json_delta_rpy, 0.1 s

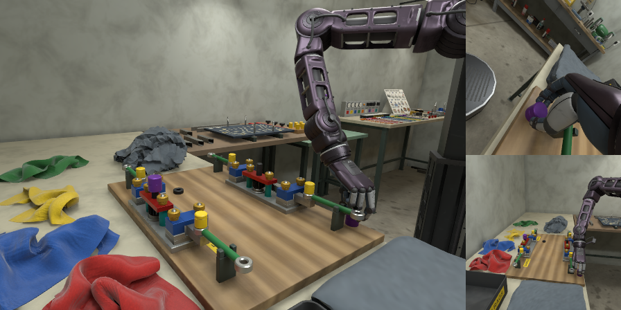R 238 -328 48, 0 0 -100, 51 86 0, 23, tips 13 20 104, 20 55 106, 5 55 105, -8 34 55, -18 33 49. Base. Camera 877 -339 319, -89 -39 -25, -41 91 3

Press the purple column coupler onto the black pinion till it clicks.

{"arm": {"position": {"x": 0.0, "y": -0.3, "z": 6.2}, "grip": 0.08, "little": {"little_x": 0.5, "little_y": 0.0, "little_z": -0.9}}}
